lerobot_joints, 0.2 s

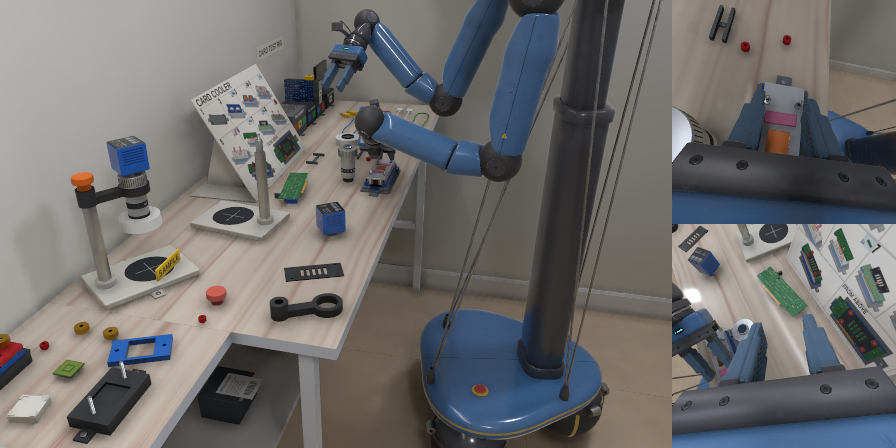R joints 14 13 125 50 -109 138, 517 -161 241, 41 64 -65, 85 -53 0, 40. L joints -20 0 107 50 -95 108, 375 -69 72, -15 -75 -64, -98 20 0, 40. Torso joints 706. Base. Camera 387 1491 646, 7 -89 -45, -100 -7 -2
{"right_j1.pos": 14.4, "right_j2.pos": 13.0, "right_j3.pos": 125.0, "right_j4.pos": 50.1, "right_j5.pos": -109.0, "right_j6.pos": 137.5, "right_grip.pos": 43, "left_j1.pos": -19.5, "left_j2.pos": -0.3, "left_j3.pos": 107.5, "left_j4.pos": 49.6, "left_j5.pos": -95.0, "left_j6.pos": 108.1, "left_grip.pos": 43, "t1.pos": 706.1, "forward.pos": 0.0, "left.pos": 0.0, "turn_left.pos": 0.0}

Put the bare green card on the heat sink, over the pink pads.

{"right_j1.pos": 9.9, "right_j2.pos": 13.4, "right_j3.pos": 118.0, "right_j4.pos": 48.5, "right_j5.pos": -105.6, "right_j6.pos": 132.3, "right_grip.pos": 75, "left_j1.pos": -19.2, "left_j2.pos": 0.2, "left_j3.pos": 111.4, "left_j4.pos": 49.5, "left_j5.pos": -97.9, "left_j6.pos": 112.2, "left_grip.pos": 66, "t1.pos": 706.1, "forward.pos": 0.0, "left.pos": 0.0, "turn_left.pos": 0.0}
